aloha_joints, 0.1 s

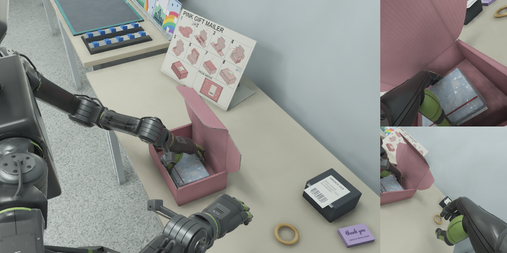R joints 74 97 -87 124 79 -23 7, 424 -343 1007, 28 13 -95, 86 40 31, 29, tips 15 25 124, 21 69 125, 4 69 125, -13 70 121, -28 71 109. L joints 34 12 -58 97 3 -84 58, 485 7 823, 2 0 -100, -100 0 -2, 96, tips 15 19 119, 21 -107 124, 4 -105 124, -12 -104 122, -28 -101 104. Torso joints 456. Base. Camera 149 -746 1733, 32 68 -66, 90 -43 -1
[0.594, 0.213, -1.009, 1.689, 0.051, -1.466, 1.019, 1.00, 0.015, 0.019, 0.119, 0.021, -0.107, 0.124, 0.004, -0.105, 0.124, -0.012, -0.104, 0.122, -0.028, -0.101, 0.104, 1.293, 1.700, -1.514, 2.168, 1.374, -0.410, 0.119, 0.31, 0.015, 0.025, 0.124, 0.021, 0.069, 0.125, 0.004, 0.069, 0.125, -0.013, 0.070, 0.121, -0.028, 0.071, 0.109, 0.456, 0.000, 0.000, 0.000]

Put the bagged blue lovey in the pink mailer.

[0.585, 0.214, -1.012, 1.677, 0.042, -1.448, 1.022, 0.99, 0.014, 0.013, 0.120, 0.021, -0.095, 0.127, 0.004, -0.104, 0.125, -0.012, -0.101, 0.123, -0.028, -0.101, 0.104, 1.293, 1.698, -1.514, 2.167, 1.373, -0.410, 0.120, 0.30, 0.015, 0.024, 0.124, 0.021, 0.069, 0.125, 0.004, 0.069, 0.125, -0.013, 0.070, 0.121, -0.028, 0.072, 0.109, 0.456, 0.000, 0.000, 0.000]
